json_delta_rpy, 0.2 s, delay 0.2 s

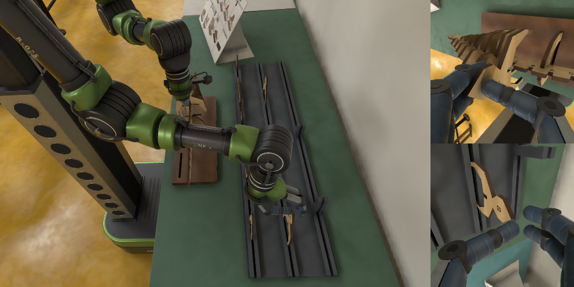R 584 -384 143, 51 -14 -85, 86 10 50, 5, tips 0 9 136, 12 31 147, -12 31 146. L 324 -31 225, 0 52 -85, 1 -85 -52, 0, tips 0 -12 132, 12 -23 151, -12 -24 151. Base. Camera 451 -653 810, -6 59 -80, 100 0 -7

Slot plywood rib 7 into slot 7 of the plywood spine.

{"right": {"position": {"x": 0.1, "y": -0.1, "z": -5.0}}, "left": {"position": {"x": 0.3, "y": -0.3, "z": -4.5}}}
